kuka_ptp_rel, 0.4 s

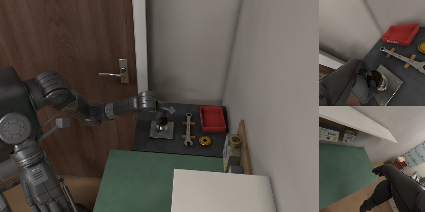R joints 117 6 -88 95 -100 91 -92, 428 82 378, 0 0 -100, 100 0 0, 96, tips 15 -12 123, 21 106 124, 4 106 125, -13 107 122, -28 104 102. L joints -19 24 58 117 -5 -110 66, 91 642 72, 1 1 -100, 51 -86 0, 5, tips 18 -33 106, 18 -61 108, 6 -45 63, -10 -42 56, -22 -42 51. Torso joints 364. Base. Camera 884 71 1059, -60 42 -68, 57 82 0

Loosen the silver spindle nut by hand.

R: PTP_REL {A1 -0.05, A2 -0.02, A3 -0.05, A4 0.08, A5 -0.06, A6 -0.02, A7 0.11}
L: PTP_REL {A1 15.87, A2 -5.17, A3 3.90, A4 -3.49, A5 -19.39, A6 -1.14, A7 -8.15}
L: GRIP(4.4)
L: SET_thumb({thumb_x 0.0, thumb_y 3.8, thumb_z 2.1})
L: SET_index({index_x -1.0, index_y -6.2, index_z 3.0})
